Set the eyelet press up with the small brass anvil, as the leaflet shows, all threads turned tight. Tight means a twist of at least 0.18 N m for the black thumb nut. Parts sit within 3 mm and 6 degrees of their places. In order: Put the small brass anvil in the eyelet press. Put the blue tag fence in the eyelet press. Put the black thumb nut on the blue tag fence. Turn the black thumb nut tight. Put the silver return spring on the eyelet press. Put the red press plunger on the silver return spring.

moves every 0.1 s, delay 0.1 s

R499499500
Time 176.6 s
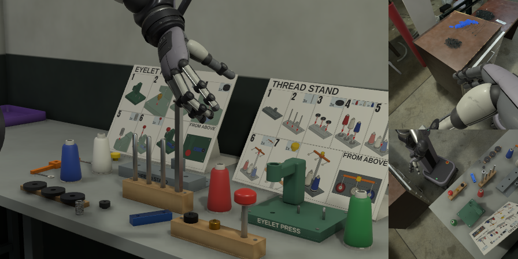C511 R510528466578563500470537412080t513490603i518589604m503590605r489590602e425469449

B504501500
B515502500
B530505500
B544507499
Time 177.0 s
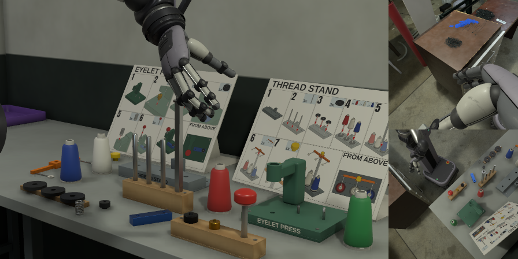C511 R511528468578563500470537412080t513490603i518589604m503590605r489590602e425469452

B554508499
B560509499
B561510500
B558509499
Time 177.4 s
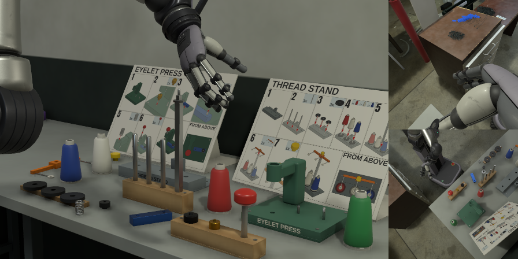C511 R518528491578563500470537412080t513490603i518589604m503590605r489590602e431469472

R498499500 B552508499
B542506500
B528505500
B513502500
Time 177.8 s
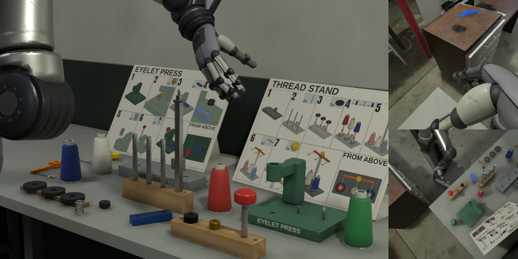C511 R523529512578563499470536412080t513490603i518589604m503590605r489590602e437469493

hold
hold
hold
hold
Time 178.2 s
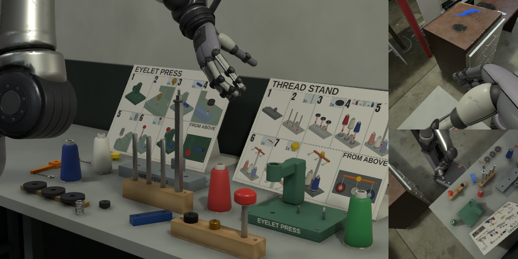C511 R523528511578563500470537412080t513490603i518589604m503590605r489590602e438469496

hold
hold
hold
hold
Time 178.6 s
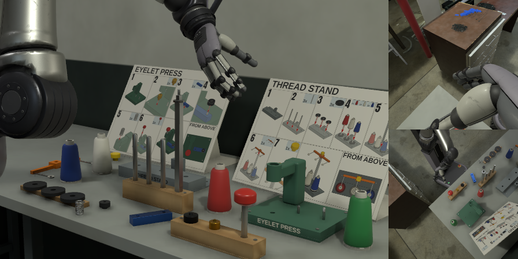C511 R523528512578563499470537412080t513490603i518589604m503590605r489590602e438469496

Ri499500500m500496500r500499500
Ri498500500m500476497r500485501
Ri496500500m501455480r501459492
Ri496500500m502455466r502448467
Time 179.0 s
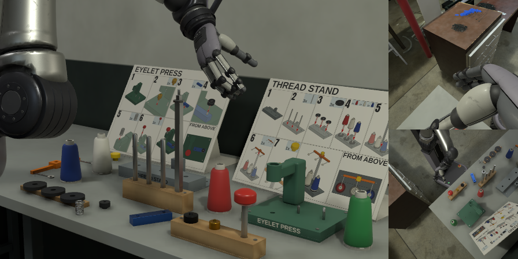C511 R523528512578563500470537412079t513490603i516589604m503574604r490580603e438469496

Rm501473463r502463457
Rm501491476r502485467
Rm500499491
Rm500500497r500499494
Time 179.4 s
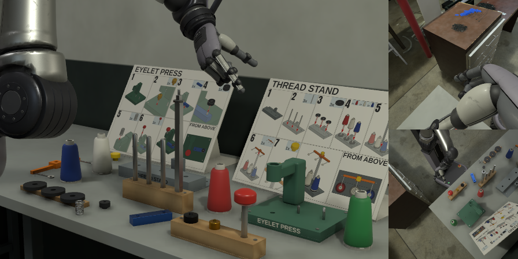C511 R523528512578563500470537412060t513489603i513588604m505537564r492534561e438469496

R499500501t500503501i500497501r500500495
R498504503t500511501i500488501e504499499
R496511507500498501500t500511501i500488501e509499498
R495521515498494502500t500513500i500489500e512500502
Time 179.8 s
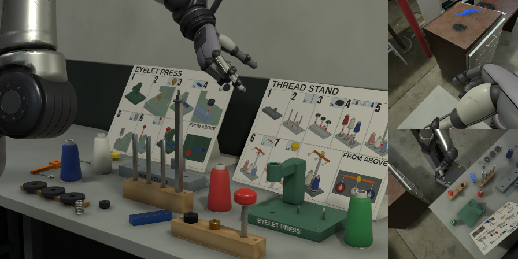C511 R523529513578563500470537412049t513496605i513579606m505537563r492533556e438469496

R494531523497489504500t500511500i500490500
R492538530494484506500t500512500i500490500e519504509
R490542533493480507500t500504500i500498500m500500499e520505511
R486545532492478507500t501517498i501486498m500500498r500501499
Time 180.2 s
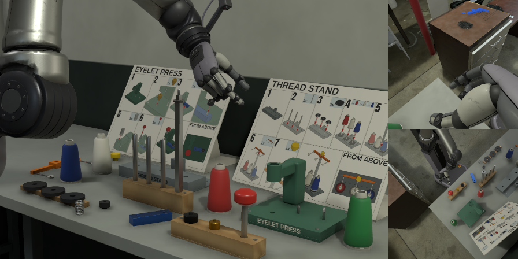C511 R522539520575566506479532408029t513510605i513567606m505537563r492533555e442469498

R483546528492477507500t500503500i500496500m500499500r500501500
R477548522491476506500t500502500
R474549516491476506500i499503500m500500501r500500501
R471550508490476505500e500508517
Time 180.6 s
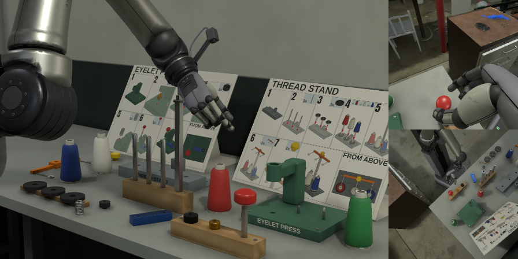C511 R516554529567572517501522402020t513516604i513562606m505536563r492534555e446471503

R469550501490477504500e499509517
R469550495490477504500e499510519
R470550492490477503500e498513522
R474549491490477502500e502517526
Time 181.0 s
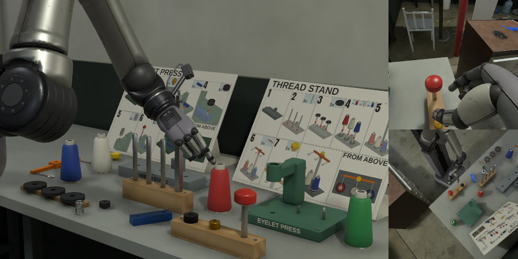C511 R507570530558578525526512404022t513515604i513563605m505537563r492534556e446474509

R480549491490479501500e507522529
R489545493492483501500e513525530
R496541497494487501500e518526529
R501531500496492501500e520522521
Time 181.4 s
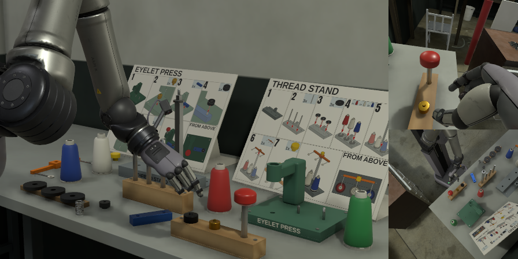C511 R501586528551581529546502411022t513515604i513563605m505537563r492534556e447481518

R503522501498495500500e519516514
R503512501
hold
hold
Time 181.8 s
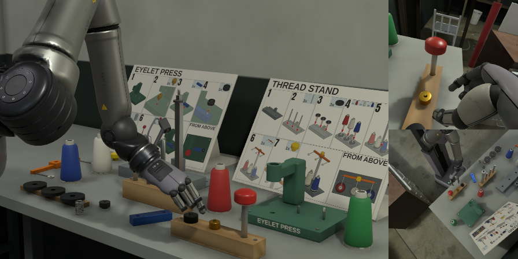C511 R502593528549582529551500414022t513515604i513563605m505537563r492534556e453487524

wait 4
R499499500
R498499500
hold
hold
R499499500
hold
hold
R504502501
R509506502
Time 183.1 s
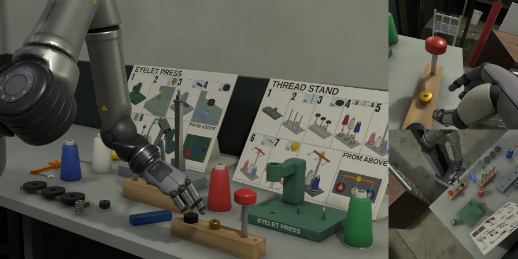C511 R502593528549582530551500414022t513515604i513563605m505537563r492534556e453487524

R517511504
R521515506
R520517507
R516518506
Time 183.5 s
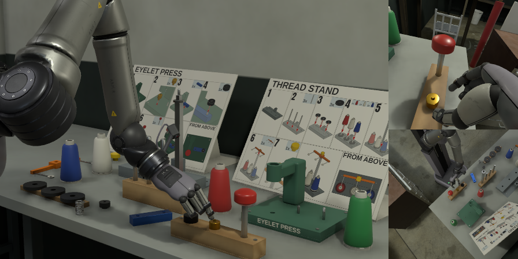C511 R507597529549582529551500414022t513515604i513563605m505537563r492534556e456490526

R511515505
R507511504
R504506503500500500500
R501503501
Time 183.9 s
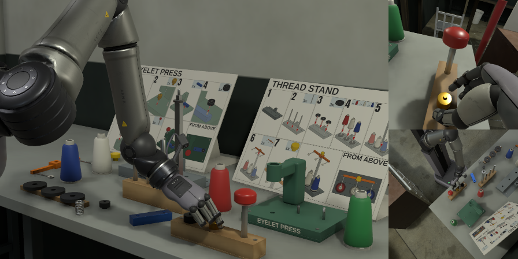C511 R511601531549582529551500414022t513515604i513563605m505537563r492534556e460495529

R500501500
hold
hold
Rt500505500i500497500
Rt500506500i500496500
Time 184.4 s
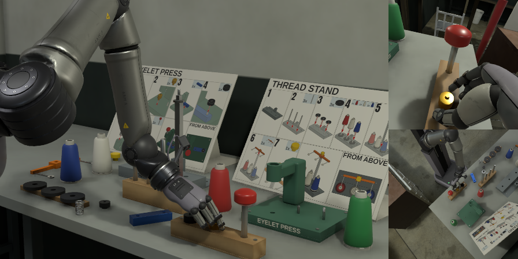C511 R511602531549582529551500414021t513515604i513563605m505537563r492534556e460496529

Ri500496500
Rt500505500i500496500
Rt500504500i500496500
Rt500504500i500496500
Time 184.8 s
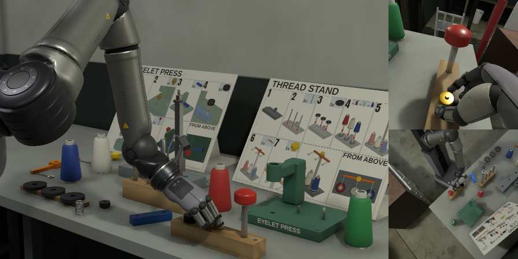C511 R511602531549582529551500414012t513522605i513558605m505537563r492534556e460496529

Rt500504500i500496500
Rt500499500i500495500
Rt500505499i501495499m500500499r500500499
Rt501512496i502489496m500500497r500500497
Rt501519494i502485495
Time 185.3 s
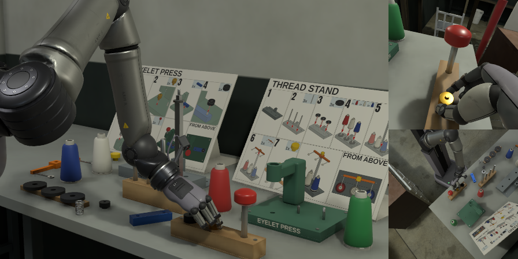C511 R511602531549582529551500414009t513524605i513554605m505537562r492534555e460496529

Ri502486495m500500497
Ri502485495m500500497r500500498
Rt502516495r500500498
Rm500500497r500500498
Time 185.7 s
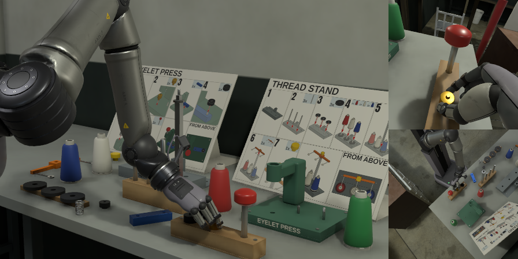C511 R511602531549582529551500414007t512526604i514554605m505537558r492534552e460496529

hold
Rm500500498r500500498
R499496500m500500498r500500498
R499490500
R498482504500499500500t503516495m500500498r500501498
R495475511500498500500
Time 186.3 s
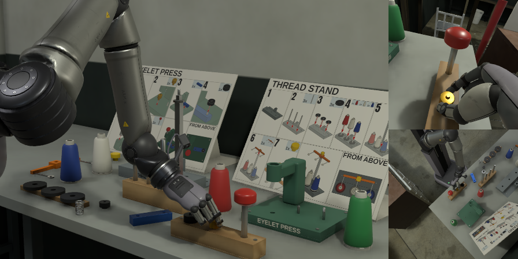C511 R511601531549582529551500414007t513526604i514554605m505537554r492534549e460496529

R494473525500493500500
R494477543500487500500
R504485555500482500500m500501499r499501499
R519495560500479500500
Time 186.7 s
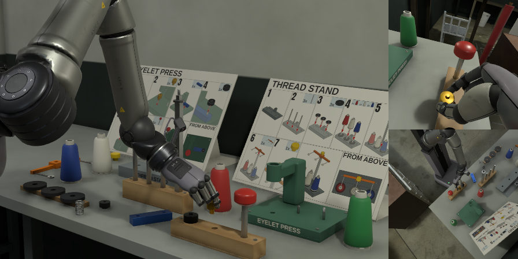C511 R510593540546582533558500419007t513526604i514554605m505537553r492535547e458490525

R537504551500478500500
R554510538500477500500e523521508
R562514523501478500500e530523505
R565515512500479500500
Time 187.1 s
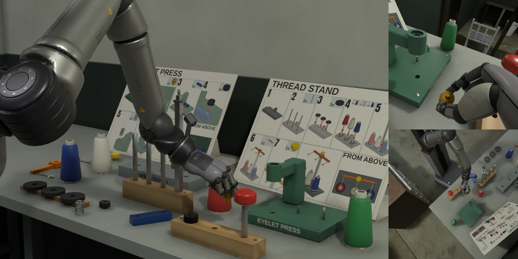C511 R521595556537582543576500435008t514526604i514554605m505538552r491536547e462493526

R559514507500483499500
R549513508500488499500
R535510509500493499500
R522507510
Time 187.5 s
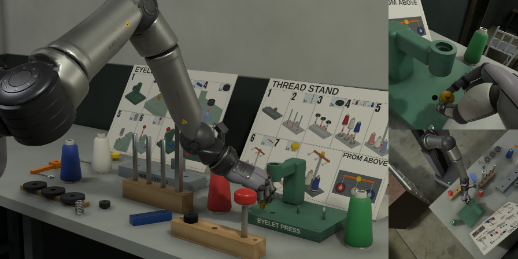C511 R539599560529582549586500449008t514526604i514554605m505538552r491536547e473501526

R511504508
R505502505
hold
hold
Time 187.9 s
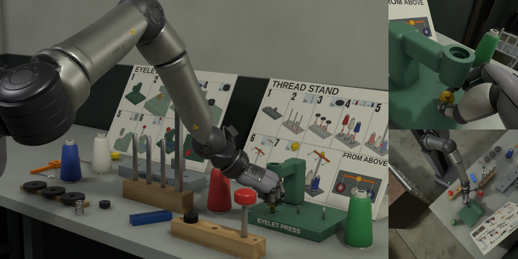C511 R544601563528582550587500451008t514526604i514554605m505538552r491536547e476505527

hold
R499499500
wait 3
R498498500500500501500
R498498501499500502500
R498499501
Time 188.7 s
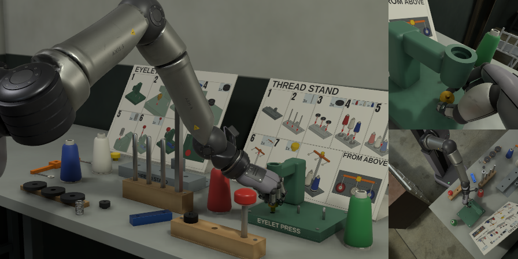C511 R544601563528582550587500451008t514526604i514554605m505538552r491536547e476505527

R499500500
R499503500
R499505499
R499506500
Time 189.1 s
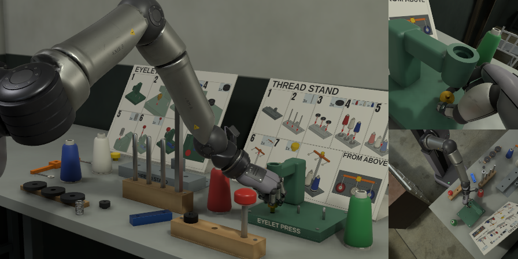C511 R544602563527583549587501451008t514526604i514554605m505538552r491536547e476505527

R499506500
R499506500
R499506500
hold
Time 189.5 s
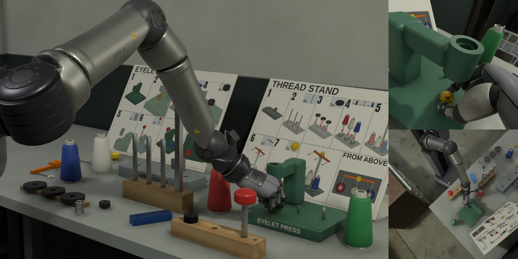C511 R544604563527583549587501451008t514526604i514554605m505538552r491536547e477507528

R498502499
hold
hold
R499499500
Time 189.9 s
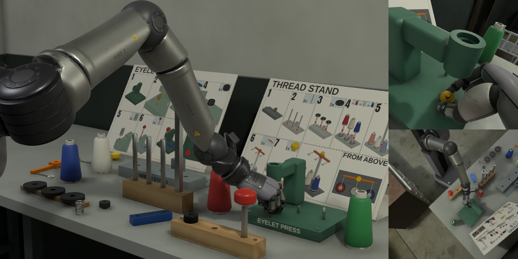C511 R544605563527583549587501451008t514526604i514554605m505538552r491536547e477508528

R499499500
Rt501508498i501492498
Rt500501500i500499500
Rt500499500i500502500
Rt500497500i500503500
Rt500496500i500504500
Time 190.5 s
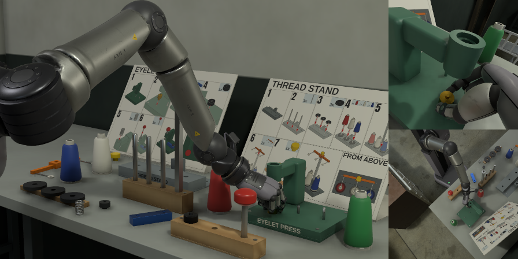C511 R544605563527583549587501451010t514524605i513556605m505538552r491536547e477508528

Rt500492500i500507500m500499502r500499502
Ri500505500m500500505r500498505
Rt499495500i499503500m500500506r501498506
Rm500500505r501499505
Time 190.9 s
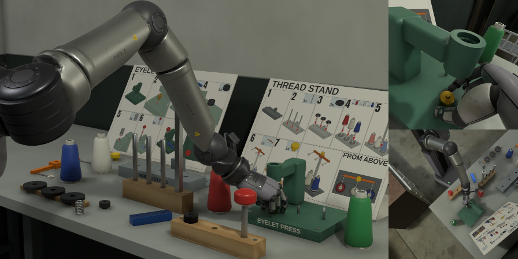C511 R544605563527583549587501451019t513517605i513562605m505537555r491535549e477508528

Rm500500504r500500504
R498497498m500499504
R497493496
R495487493r500500501
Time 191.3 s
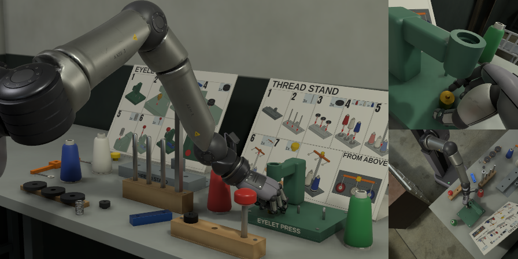C511 R544605563527583549587501451022t513515605i513563605m505537561r491534555e477508528

R493482490
R493480490
R494484491
R496489493
